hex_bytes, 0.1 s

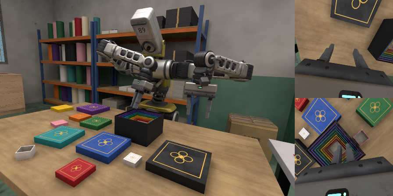R -52 166 662, -31 93 -19, -53 0 85, 13. L 208 159 558, 0 100 1, -88 0 47, 61. Base. Camera 1097, 1 19 98, 100 -5 0

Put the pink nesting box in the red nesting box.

81484580B7C57AE8D0E1080080080080080080072E800800800
